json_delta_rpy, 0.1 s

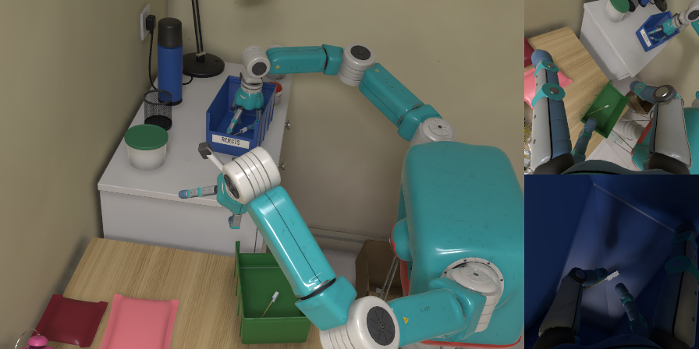R 576 -421 133, 8 -9 -99, -90 41 -11, 20, tips 0 -16 123, 94 0 110, 0 17 123, -94 0 110. L 528 218 370, 18 -65 -74, 14 -73 67, 70, tips 0 42 123, 92 0 112, 0 -42 123, -96 0 109. Camera 439 1081 1068, 4 -80 -59, -99 -11 9

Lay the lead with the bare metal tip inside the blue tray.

{"right": {"position": {"x": 1.3, "y": 3.6, "z": 17.8}, "rotation": {"roll": 0.0, "pitch": -0.3, "yaw": 0.0}}, "left": {"grip": 0.55}}
